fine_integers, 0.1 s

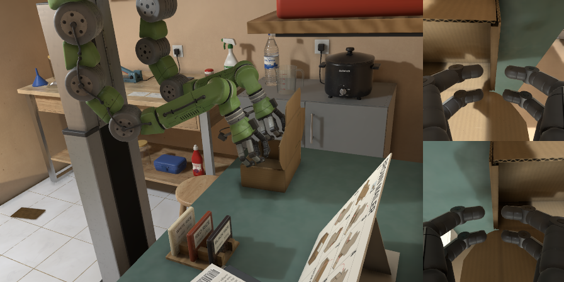R 533 -25 102, 47 -1 -88, -1 100 -2, 19, tips 19 -18 130, 18 17 130, -18 18 130, -18 -17 131. L 530 188 97, 46 3 -89, -2 100 2, 25, tips 18 21 131, 18 -20 131, -18 -21 131, -18 21 131. Base. Camera 911 -1050 672, -43 81 -41, 90 43 -9
53304,-2517,10163,-158,26495,-190,1894,1889,-1755,13025,1842,1738,13032,-1842,1767,13046,-1842,-1746,13077,52953,18778,9733,-252,26675,312,2524,1817,2079,13075,1842,-2045,13062,-1842,-2095,13054,-1842,2067,13076,0,0,0

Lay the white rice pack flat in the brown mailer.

53302,-2443,11206,-157,26496,-188,1896,1888,-1753,13025,1842,1731,12971,-1842,1819,13106,-1842,-1738,13054,52892,18737,10800,-254,26699,310,2577,1819,2072,13076,1842,-2071,13075,-1842,-2054,13084,-1842,2055,13084,-1,-2,-1
